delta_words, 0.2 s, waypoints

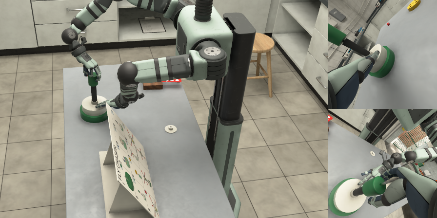R -280 1076 1607, 0 100 -1, 85 0 -53, 55, tips 13 6 105, 20 73 106, 5 74 105, -8 33 55. L -181 1245 1549, -6 100 4, 81 7 -58, 25, tips 47 -87 62, 23 -120 82, 4 -129 85, -15 -122 82. Base. Camera 1292, 2 61 79, 100 -4 0

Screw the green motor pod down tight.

R right 3 down 1 ccw 27 close 1t500500500i500500500m500500500r500500500 L right 3 down 11 near 4 tipnear 2 tipright 3 close 15i500500500m499524519r500501500 B500500500
